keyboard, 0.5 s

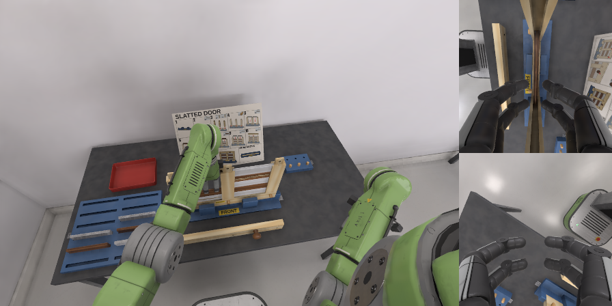R 417 717 257, 11 99 -4, -72 6 -69, 25, tips 18 -20 131, 18 20 131, -18 20 130, -18 -20 131. L -71 702 407, -1 100 -1, -16 1 99, 20, tips 18 18 147, 18 -18 146, -18 -18 147, -18 18 147. Base. Head -9 52. Camera 1635, 0 78 62, 100 0 0

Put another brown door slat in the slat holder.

R> x1 L> f45
